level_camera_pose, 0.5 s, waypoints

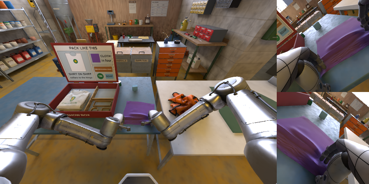R 93 630 363, 0 100 1, 0 -1 100, 41, tips 14 22 134, 25 80 135, 7 79 135, -11 79 131. L -120 629 334, 0 100 2, 0 2 -100, 41, tips 14 -22 134, 25 -79 136, 7 -79 135, -12 -80 131. Base. Head 0 42. Camera 649, 0 67 74, 100 0 0
R523657341500600501500499600041t500500500i500500500m500500500r500500500 L470657334500600502500502400041t500500500i500500500m500500500r500500500 B500500500 E500500

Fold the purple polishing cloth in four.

R523642343500600500500500600041i500501499 L473640339500600500500500400041r500501500
